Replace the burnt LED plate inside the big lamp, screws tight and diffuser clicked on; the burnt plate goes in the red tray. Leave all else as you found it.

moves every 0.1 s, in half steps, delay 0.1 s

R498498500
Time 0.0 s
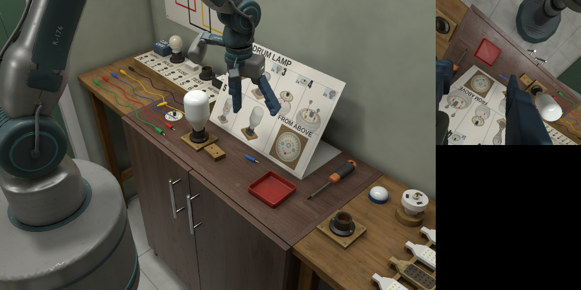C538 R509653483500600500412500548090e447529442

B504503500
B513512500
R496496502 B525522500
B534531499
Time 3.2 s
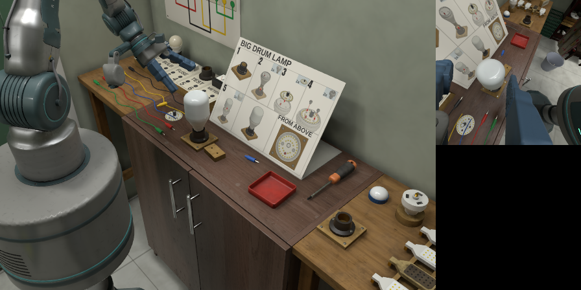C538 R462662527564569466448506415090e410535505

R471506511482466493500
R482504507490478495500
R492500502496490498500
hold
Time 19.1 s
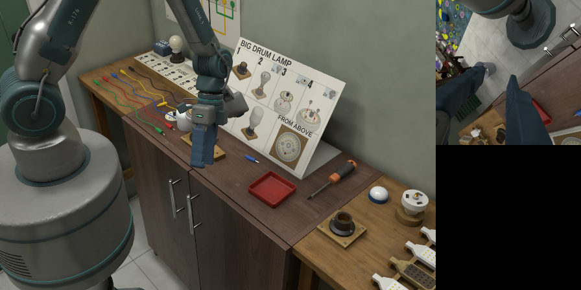C538 R489680460488592463550538578042e455537468

R563504477511574477500
R569506480511576479500
R575508482511574479500
R583510484513574479500
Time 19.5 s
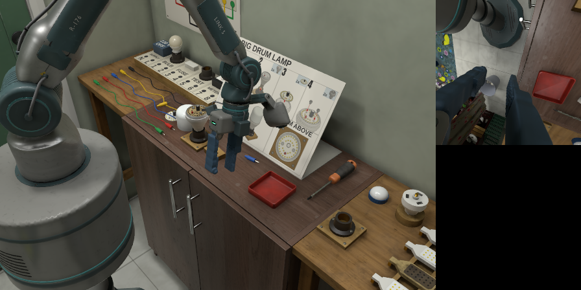C538 R502681457486596477585523547042e460539461

R589510487513574479500
R597512489513574479500
R603514491515574479500
R608516496515574479500
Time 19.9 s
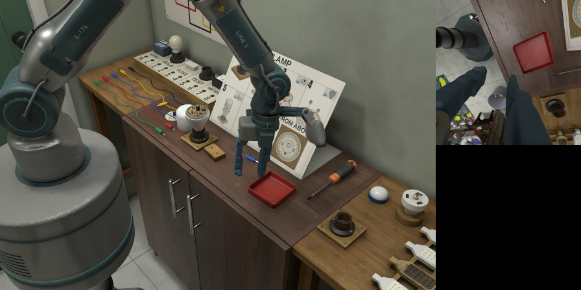C538 R522684454492599493600508496042e468544454

R616518500517572481500
R622520506519568481500
R624522512519562481500
R623524522519554481500
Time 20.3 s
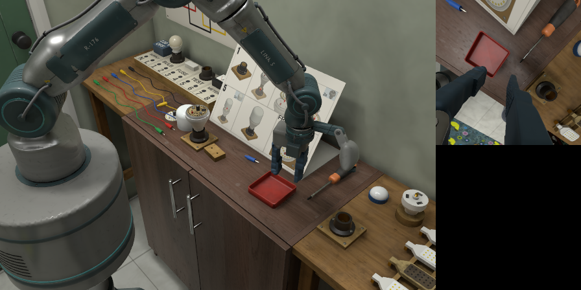C538 R547688455504600507585500447042e477554449

R619524530517546483500
R610522542513534487500
R597518553511524489500
R585516566506512492500
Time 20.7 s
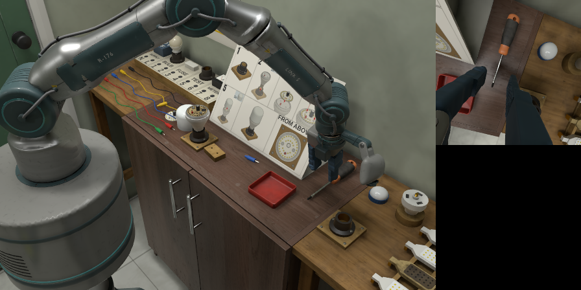C538 R574694463518597515563501422042e488572450

R572512572502504494500
R563510569
R551508561
R534506544
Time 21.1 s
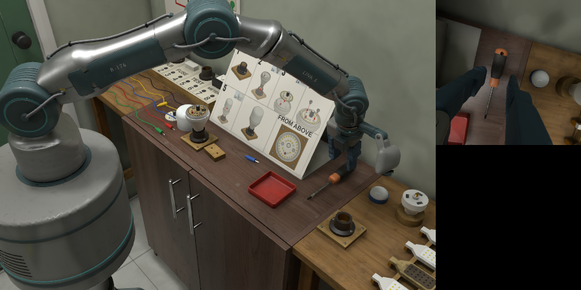C538 R587697475520597516561500421042e492584456

R521502527
R507498512
hold
hold
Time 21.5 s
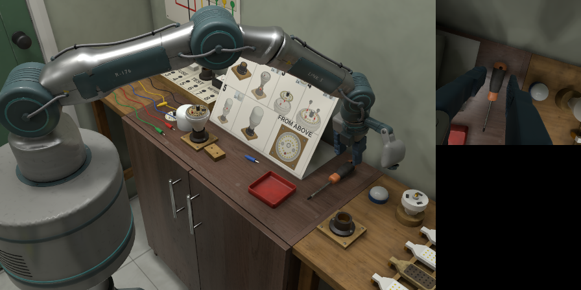C538 R591698480520597516562500421042e494591459

hold
R498496500
hold
hold
R496496500
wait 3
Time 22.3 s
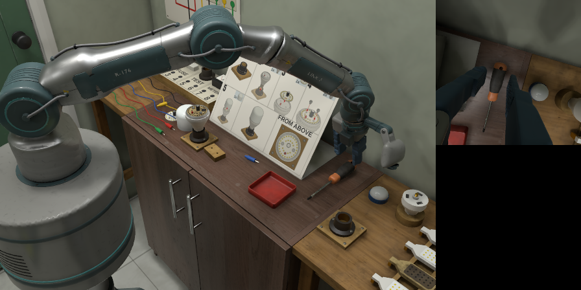C538 R591698481520597516562500421042e494591459

hold
R496496500
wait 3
R494508500500500500497
R492520500500498500496
R492534502
R492540502500498500500
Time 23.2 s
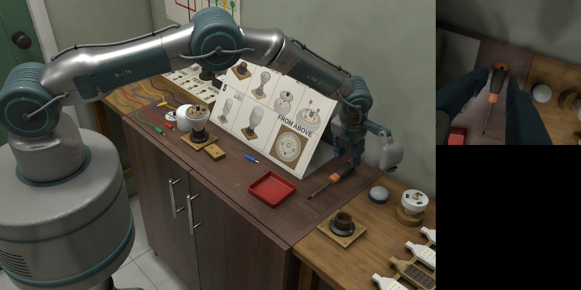C538 R590702481520597516563500422038e494593459

R492542500
R496534500
R498524498
R496512500
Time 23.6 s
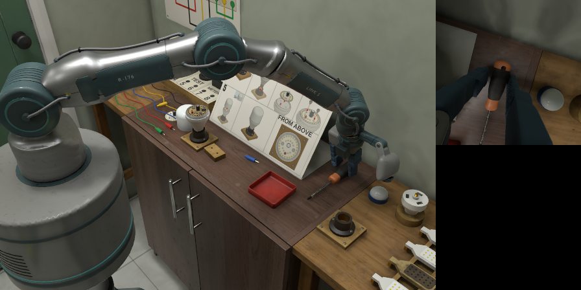C538 R590709481520597516563500422038e495598460

R496504498
hold
hold
hold
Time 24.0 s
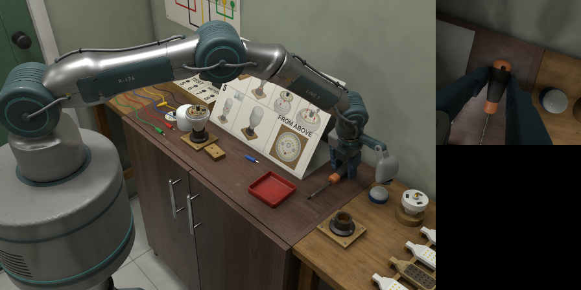C538 R590711481520597516563500422038e496600460

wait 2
R496500500
R496502500
R498506500
R498504500
R496506500
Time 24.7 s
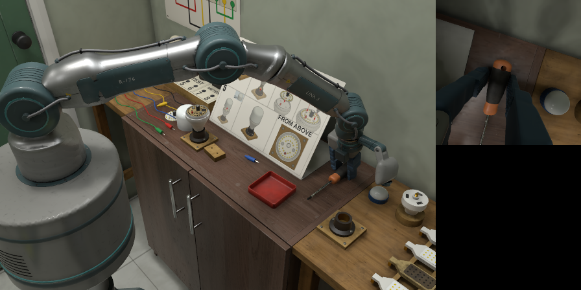C538 R590712481520597516563500422038e496601460

R496496500
hold
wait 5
R496496500500500500491
hold
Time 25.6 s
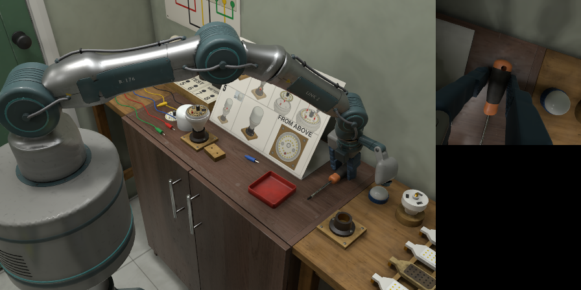C538 R590712481520597516563500422038e496601460

hold
hold
R498494500
hold
R498496500500500498494
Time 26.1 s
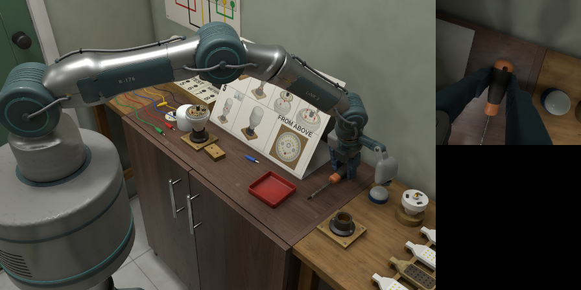C538 R590712481520597516563500422033e496600460

R496496500
hold
hold
R496490498
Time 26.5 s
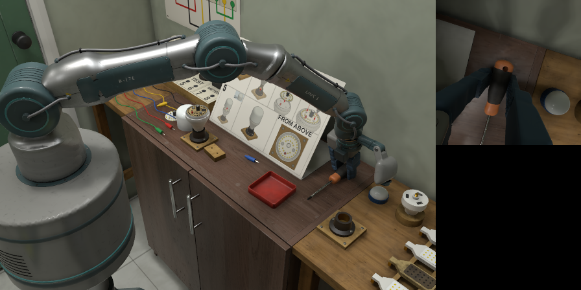C538 R590712481521597516563499422032e496600460

R496480498
R496464498
R492452498502500500500
R480440491504498500500
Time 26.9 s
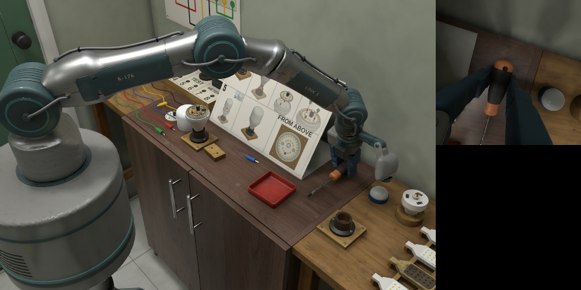C538 R589707481521596516563499422032e495597460

R467436484504496500500
R447434475508494498500
R432436468510494497500
R418434464514492497500
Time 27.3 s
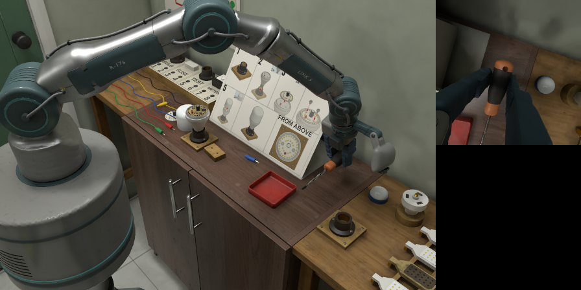C538 R581695477522595521565502424032e491581457

R410434463516490497500
R404434463518488497500
R400432465520488495500
R397432469522486493500
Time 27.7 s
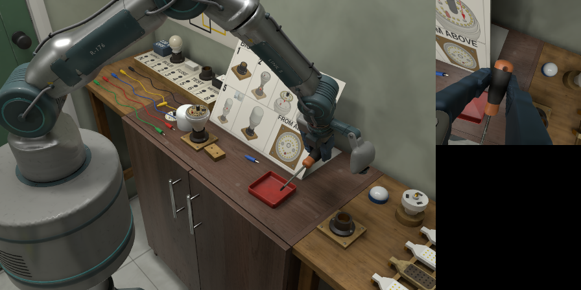C538 R560680469524590535571509430032e477555446

R395432473524484493500
R395432477528482493500
R393432478530482492500
R391432482533480490500
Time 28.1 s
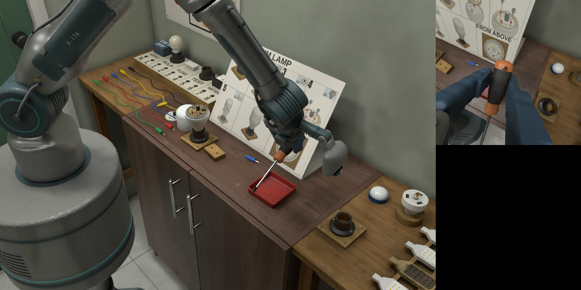C538 R542669464524582552578515439032e467544439

R388432490537478488500
R388436500541474488500
R387442508545472486500
R395450523549470484500
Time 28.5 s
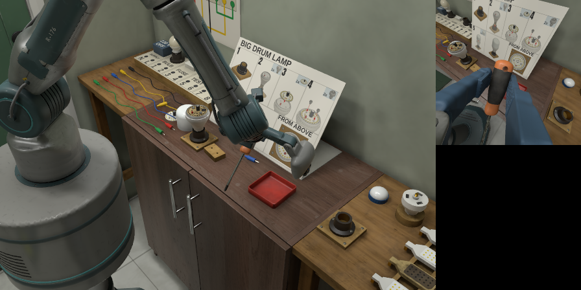C538 R519656462521564574588520457032e456536430

R404460537553468483500
R421476554555466481500
R438490569557466481500
R460510586555466483500
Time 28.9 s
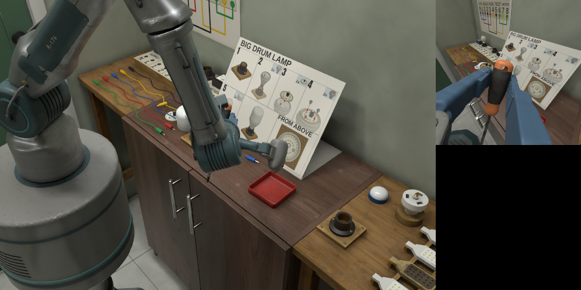C538 R501649471508531595597518485032e459540422

R479526597553468483500
R501540602547474484500
R519550599539480488500
R526550587531484490500
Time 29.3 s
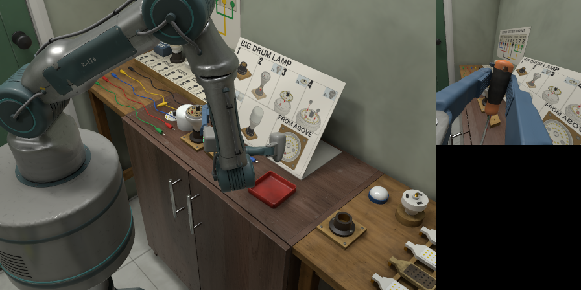C538 R498655490489497599599508512032e481563428

R528546572522488491500
R524534549514494495500
R514522531508496498500
R505508514
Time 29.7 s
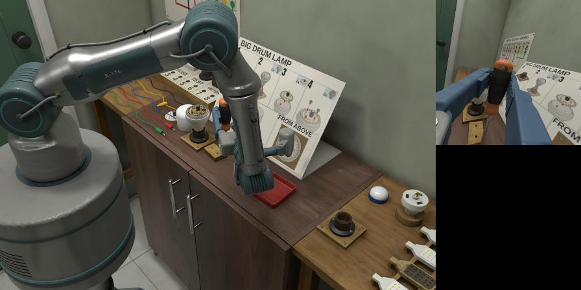C538 R504664504480483597598500520032e492583442

hold
R498498500
hold
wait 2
R496516500502500500500
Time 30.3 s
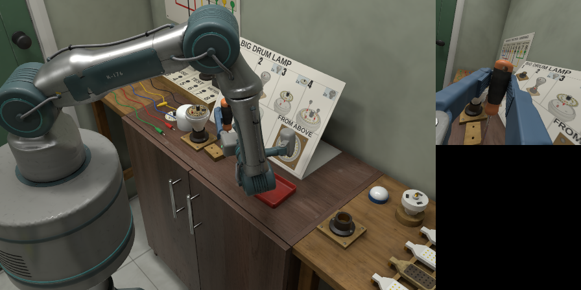C538 R505665505480483596598500521032e493585443

R496534500
R498540500500500500500
R498532500494500498500
R496520500482502495500
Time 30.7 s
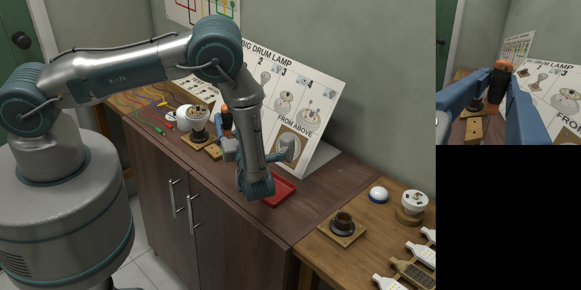C538 R505671505479482596598500521032e495591444

R496516500470502492500
R498516500462500490500
R500516500460498490500
R498516500458500490500
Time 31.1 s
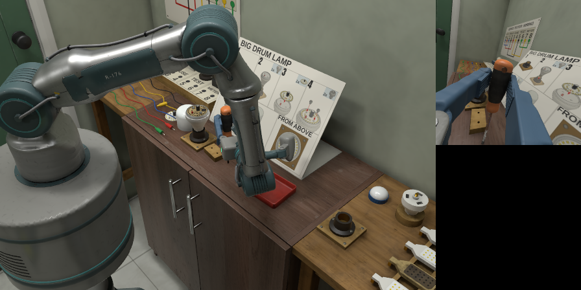C538 R504672505480498598598501520032e492583443

R496514498458500490500
R496514498460500490500
R498512498460500490500
R498512498460500490500
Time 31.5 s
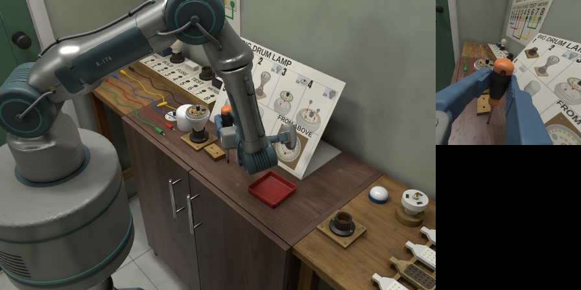C538 R505674506480525595598501521032e486569445

R496512498460500490500
R496510498460500490500
R496510496460500490500
R498510496460500490500
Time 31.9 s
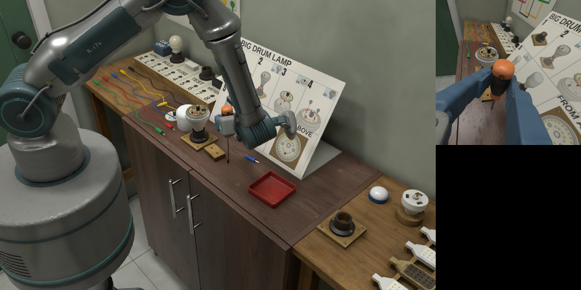C538 R505675506482550585598501520031e478557449

R498510496460500490500
R498510496458498490500
R496510496460498490500
R496508494460500490500
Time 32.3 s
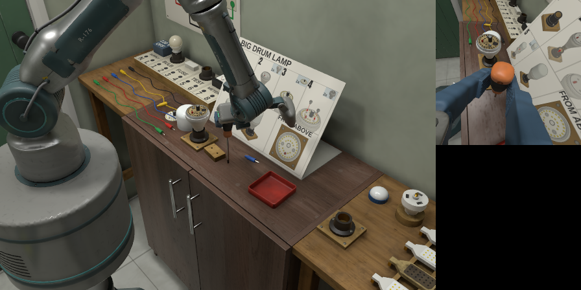C538 R505676505485571569598501521031e470547455

R498508494460500490500
R498508494460500490500
R498508494460500490500
R496508494460500490500
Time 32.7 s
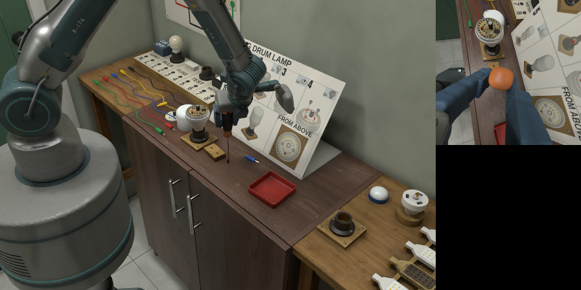C538 R505676505489587548598501521031e462541462

R496508496460500490500
R496508496460500490500
R498508496460498492500
R498508496460498492500
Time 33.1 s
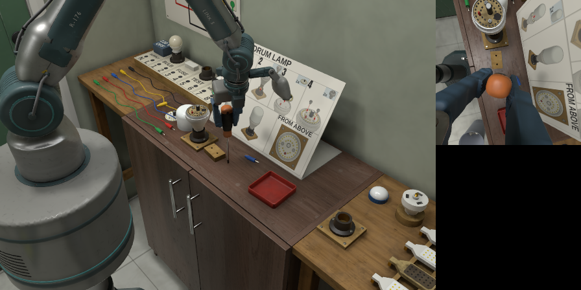C538 R505677504495597523598501520031e456538469

R498508494462500490500
R496506494468500490500
R498506494476500493500
R498506496486500495500
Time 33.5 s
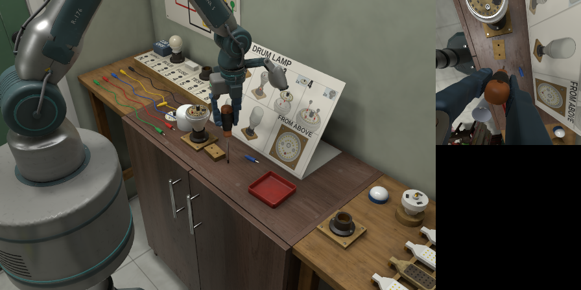C538 R505677504499600499598501520031e454539477

R498506496492500496490
R498506496
hold
hold
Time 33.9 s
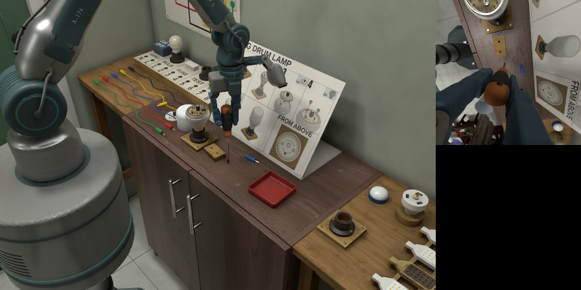C538 R505677504500600493598501520030e453539479

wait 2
R498500496
R498490496
R496472500
R492448506
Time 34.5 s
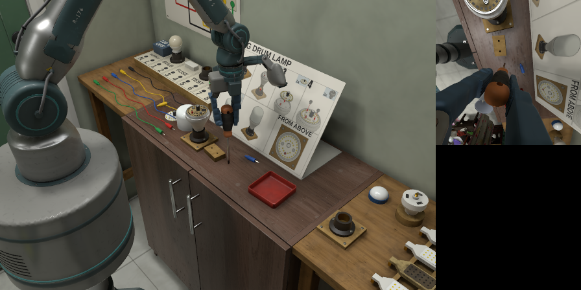C538 R505677503501600492598500520030e453539479

R487426511502504500500
R481410517502506500500
R474400529502508502500
R468396536504510502500
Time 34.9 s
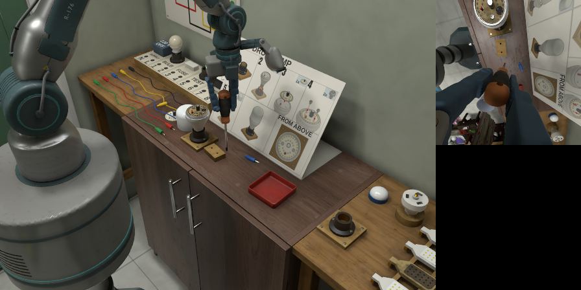C538 R503664505502600493598500518030e445532475

R461402548504512502500
R453414554504514500500
R447440561506516502500
R447468561506518502500
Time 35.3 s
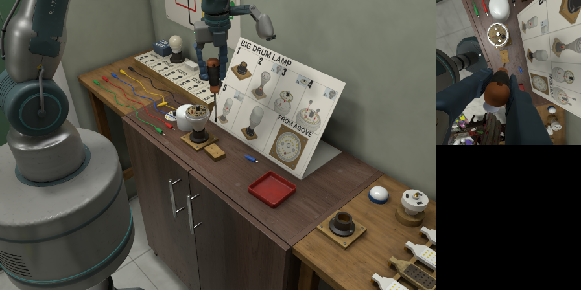C538 R496644515501600495600500510030e432525472

R455496554504514502500
R466514540504510502500
R479518521504506502500
R490514507
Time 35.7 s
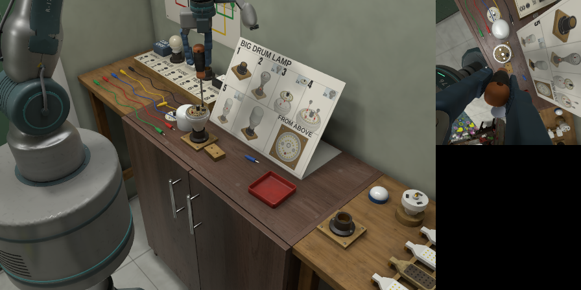C538 R486642527499600498600501499030e428525475

R494506500
hold
hold
hold
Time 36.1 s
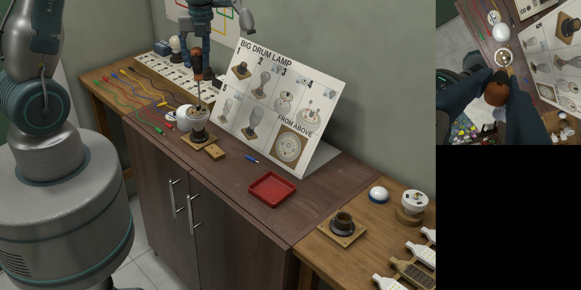C538 R485644527499600499600501498030e429525475

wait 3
R498498500
R498500500
R498502500
R498504500
R498504498
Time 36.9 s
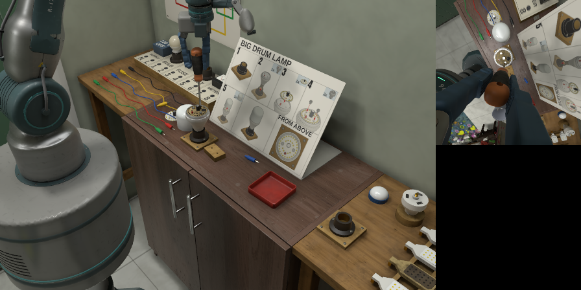C538 R485645527499600499600501498030e429525476

R498504498
R498504498
R496504500
R496504500
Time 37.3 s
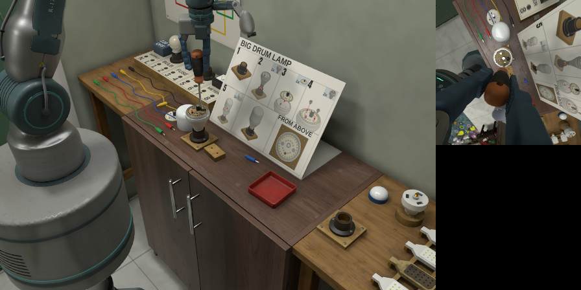C538 R486646527499600499600501498030e430526476

R496504498
R498504498
R498504498
R498504500
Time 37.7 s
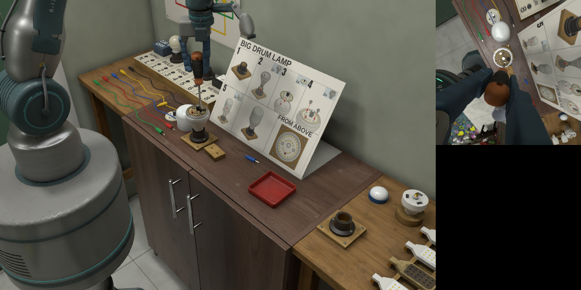C538 R485647527499600499600501498030e430526477

R498498500
hold
hold
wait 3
R496500506502452498500
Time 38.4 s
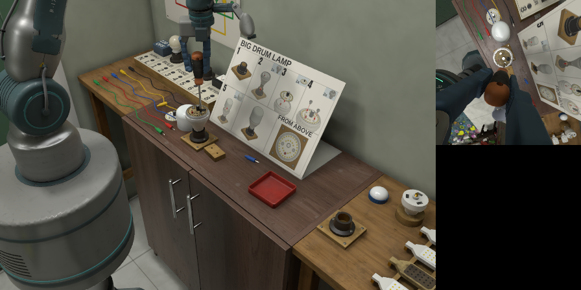C538 R486647527499600499600501498030e430526477

R495502512502404498500
R493502516500380500500
R491502516500378500500
R489502513502378500500
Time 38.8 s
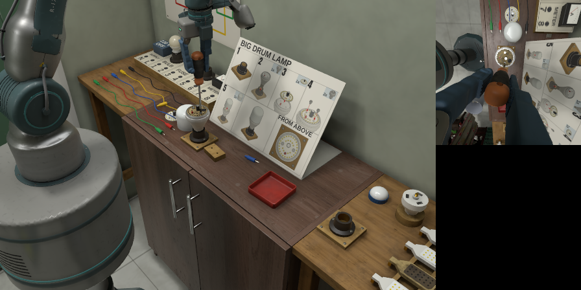C538 R485647529500600499586501551030e430526478

R488500509502378500500
R484500505502378500500
R484500503502380500500
R482500501502380500500
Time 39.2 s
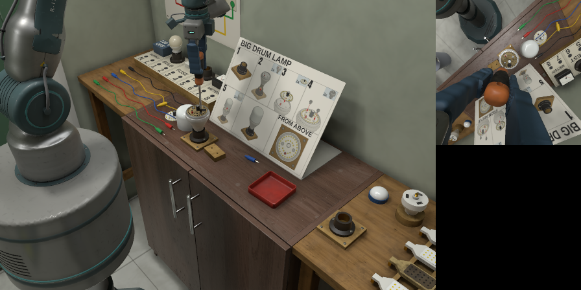C538 R483648532500600499515501599030e429526479

R482500499500380500500
R484500495502378500500
R486500491502386500500
R492500494502428500500
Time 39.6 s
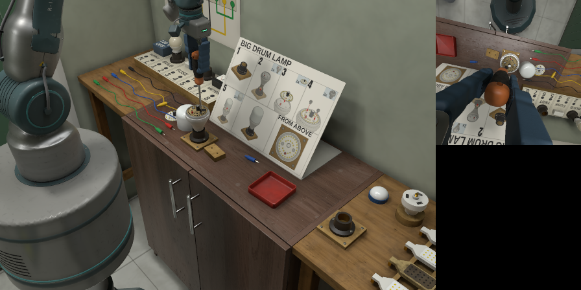C538 R479648531501600499434501575030e427525478

R496500498502472500500
hold
hold
hold
